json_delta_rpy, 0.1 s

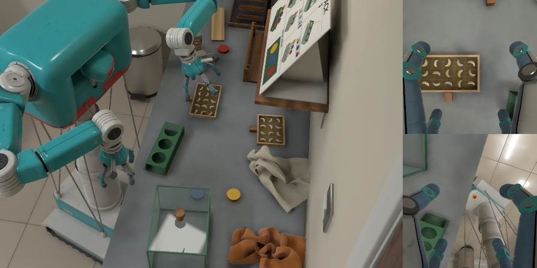R 387 -258 165, 0 1 -100, -99 14 0, 100, tips 0 -57 123, 56 0 123, 0 56 123, -57 0 123. L 409 211 149, 34 14 -93, 87 -43 25, 125, tips 0 69 123, 69 0 123, 0 -69 123, -70 0 123. Base. Camera 1064 -909 1419, -33 55 -76, 86 51 0

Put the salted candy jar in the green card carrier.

{"right": {"position": {"x": -0.3, "y": -0.1, "z": -10.3}}, "left": {"position": {"x": 0.0, "y": 0.3, "z": -10.4}}}
